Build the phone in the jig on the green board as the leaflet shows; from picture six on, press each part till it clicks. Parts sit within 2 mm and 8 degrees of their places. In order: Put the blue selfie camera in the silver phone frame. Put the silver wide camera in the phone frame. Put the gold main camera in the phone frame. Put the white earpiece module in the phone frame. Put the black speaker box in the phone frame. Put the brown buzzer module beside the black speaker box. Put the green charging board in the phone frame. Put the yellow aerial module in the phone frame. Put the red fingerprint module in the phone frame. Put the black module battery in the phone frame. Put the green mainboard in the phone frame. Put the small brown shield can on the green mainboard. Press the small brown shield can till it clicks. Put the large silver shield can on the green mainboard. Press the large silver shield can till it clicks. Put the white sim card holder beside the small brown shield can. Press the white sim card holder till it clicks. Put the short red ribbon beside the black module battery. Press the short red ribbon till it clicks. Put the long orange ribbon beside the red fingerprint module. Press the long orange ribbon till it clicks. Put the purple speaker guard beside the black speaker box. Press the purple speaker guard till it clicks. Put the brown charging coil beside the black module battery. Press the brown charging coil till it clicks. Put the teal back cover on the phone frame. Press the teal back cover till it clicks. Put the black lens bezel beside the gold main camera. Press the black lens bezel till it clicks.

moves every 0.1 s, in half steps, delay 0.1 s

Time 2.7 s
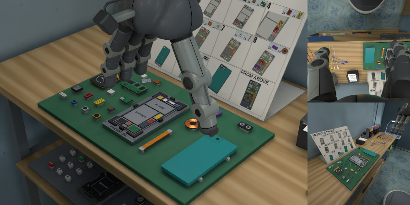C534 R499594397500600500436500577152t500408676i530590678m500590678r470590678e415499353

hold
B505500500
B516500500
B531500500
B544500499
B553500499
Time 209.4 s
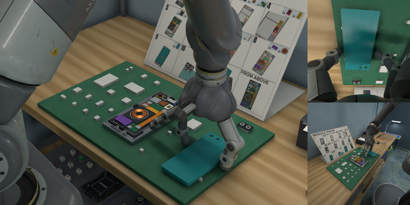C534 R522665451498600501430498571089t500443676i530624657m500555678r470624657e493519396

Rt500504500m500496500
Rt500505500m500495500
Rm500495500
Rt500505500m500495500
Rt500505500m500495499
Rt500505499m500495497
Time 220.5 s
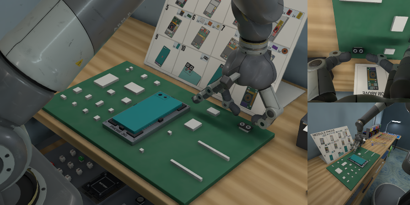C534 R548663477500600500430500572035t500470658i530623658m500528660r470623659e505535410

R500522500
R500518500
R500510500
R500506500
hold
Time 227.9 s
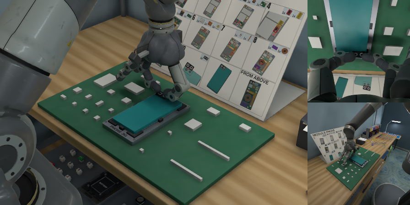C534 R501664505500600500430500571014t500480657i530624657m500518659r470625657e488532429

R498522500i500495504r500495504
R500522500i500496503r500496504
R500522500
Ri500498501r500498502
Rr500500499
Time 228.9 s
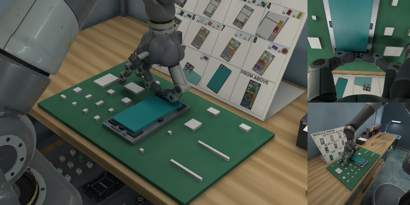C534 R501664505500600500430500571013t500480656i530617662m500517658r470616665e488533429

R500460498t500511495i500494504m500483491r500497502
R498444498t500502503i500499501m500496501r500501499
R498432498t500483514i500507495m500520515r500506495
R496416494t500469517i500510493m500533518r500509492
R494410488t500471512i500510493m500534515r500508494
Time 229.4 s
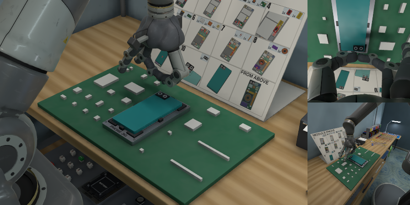C534 R500652505500600500430500571002t500484659i530614665m500510659r470617663e485527425

R490422476i500507494
R484444466
R481472460m500503500
R483492464
R490500478
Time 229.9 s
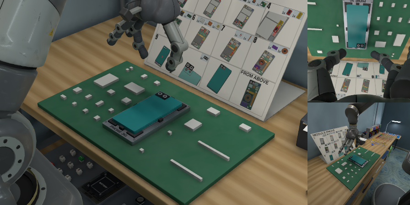C534 R497634497500600501430500571066t500454673i530624657m500543674r470625657e477516414

hold
hold
hold
hold
hold
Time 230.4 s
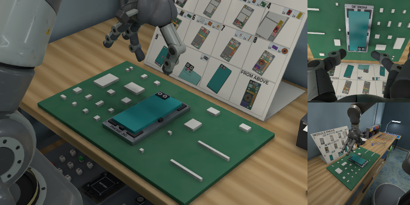C534 R496634495500600500430500571065t500455671i530625656m500543673r470625657e476514412

hold
hold
hold
hold
hold
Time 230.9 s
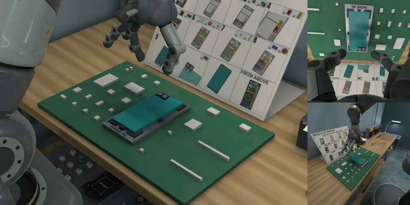C534 R496634495500600500430500571065t500455671i530625656m500543673r470625657e476515412

hold
hold
hold
hold
hold
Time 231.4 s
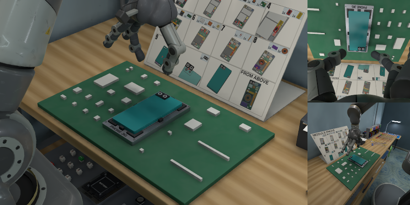C534 R496634495500600500430500571065t500455671i530625656m500543673r470625657e476515412

done
